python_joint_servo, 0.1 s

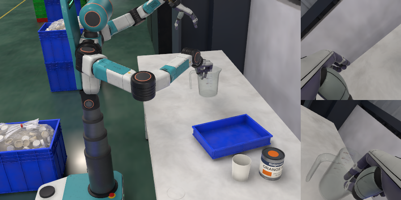R joints 84 49 -76 98 84 -46 1, 609 -105 212, 16 18 -97, 66 71 24, 0, tips 15 42 122, 24 56 121, 5 55 122, -8 28 64, -17 31 56. L joints 100 45 -62 98 69 -98 46, 578 198 394, 0 0 -100, -100 0 0, 93, tips 15 10 122, 21 -103 119, 4 -105 123, -13 -106 119, -28 -102 98. Torso joints 380. Camera 238 -1602 895, 6 88 -47, 100 -8 -4
right.servo_j([1.461, 0.860, -1.329, 1.716, 1.460, -0.801, 0.010])
right.gripper.move(0.000)
right.move_thumb(0.015, 0.042, 0.122)
right.move_index(0.024, 0.056, 0.121)
right.move_middle(0.005, 0.055, 0.122)
right.move_ring(-0.008, 0.028, 0.064)
right.move_little(-0.017, 0.031, 0.056)
left.servo_j([1.744, 0.788, -1.076, 1.709, 1.211, -1.704, 0.803])
left.gripper.move(0.093)
left.move_thumb(0.015, 0.010, 0.122)
left.move_index(0.021, -0.103, 0.119)
left.move_middle(0.004, -0.105, 0.123)
left.move_ring(-0.013, -0.106, 0.119)
left.move_little(-0.028, -0.102, 0.098)
torso.move(0.380)

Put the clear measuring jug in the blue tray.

right.servo_j([1.436, 0.947, -1.294, 1.697, 1.525, -0.807, -0.077])
right.move_thumb(0.020, 0.066, 0.110)
right.move_index(0.022, 0.047, 0.118)
right.move_middle(0.005, 0.042, 0.115)
right.move_ring(-0.008, 0.029, 0.063)
right.move_little(-0.017, 0.031, 0.057)
left.servo_j([1.744, 0.788, -1.076, 1.710, 1.211, -1.704, 0.804])
